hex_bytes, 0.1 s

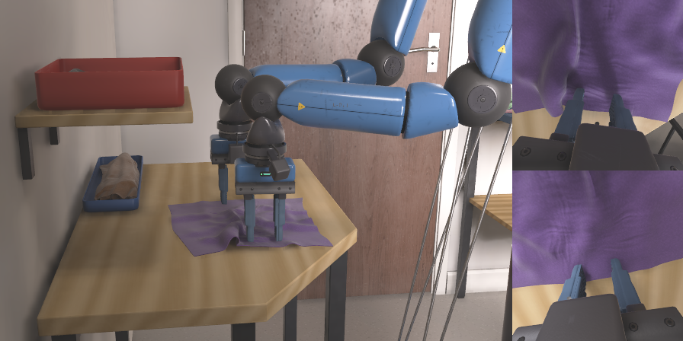R -42 388 1219, 0 100 0, -99 0 -13, 36. L 13 382 1002, 0 100 0, 100 0 6, 36. Base. Camera 402, 0 27 96, 100 0 0

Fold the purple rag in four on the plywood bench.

8008008008008008009DD7F87C57F6800800800A8E800800800
